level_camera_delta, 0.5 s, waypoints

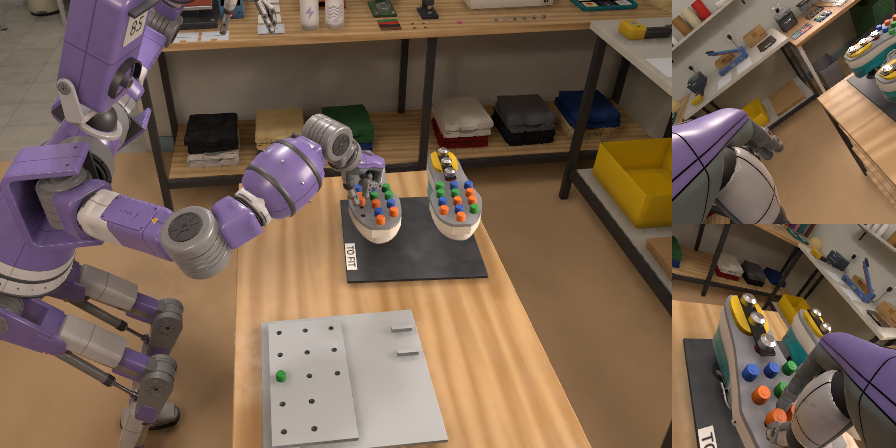R 42 740 1070, 3 100 3, 68 -4 74, 5, tips 15 32 124, 16 59 125, 7 45 63, -10 43 56. L -223 553 1521, 0 100 0, -100 0 -10, 96, tips 15 12 123, 21 -106 124, 4 -106 125, -13 -107 122. Base. Camera 911, -1 60 80, 100 1 0

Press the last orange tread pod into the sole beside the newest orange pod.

R500510500500500500495t501513496i502489496r500499500 L500501500 B500500500
